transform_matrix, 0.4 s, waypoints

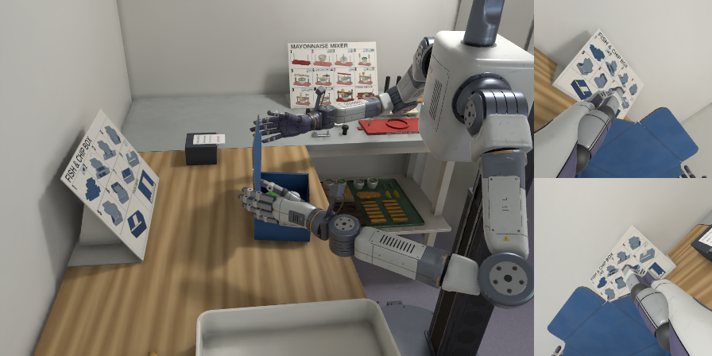R 514 -158 200, 19 98 1, 98 -19 0, 29, tips 55 104 74, 27 143 97, 4 153 102, -18 145 98, -39 118 91. L 509 161 200, 19 -98 0, -98 -19 0, 29, tips 55 -104 74, 26 -143 97, 4 -153 102, -18 -144 97, -40 -123 85. Base. Camera 502 1120 797, 4 -86 -51, -100 -5 1
right matrix: 0.000 0.982 0.189 0.514 -0.006 -0.189 0.982 -0.158 1.000 -0.001 0.006 0.200; gripper: 0.029; thumb: 0.055 0.104 0.074; index: 0.027 0.143 0.097; middle: 0.004 0.153 0.102; ring: -0.018 0.145 0.098; little: -0.039 0.118 0.091
left matrix: -0.003 -0.981 0.195 0.509 -0.001 -0.195 -0.981 0.161 1.000 -0.003 0.000 0.200; gripper: 0.029; thumb: 0.055 -0.104 0.074; index: 0.026 -0.143 0.097; middle: 0.004 -0.153 0.102; ring: -0.018 -0.144 0.097; little: -0.040 -0.123 0.085
base: 0.000 0.000 0.000

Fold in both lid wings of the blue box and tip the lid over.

right matrix: 0.002 0.997 0.077 0.554 0.003 -0.077 0.997 -0.128 1.000 -0.002 -0.003 0.217; gripper: 0.030; thumb: 0.056 0.104 0.074; middle: 0.004 0.154 0.102; ring: -0.018 0.144 0.098; little: -0.040 0.123 0.085
left matrix: -0.004 -0.998 0.066 0.542 0.000 -0.066 -0.998 0.131 1.000 -0.004 0.001 0.217; thumb: 0.056 -0.103 0.075; middle: 0.004 -0.152 0.103; ring: -0.018 -0.144 0.098; little: -0.040 -0.122 0.085
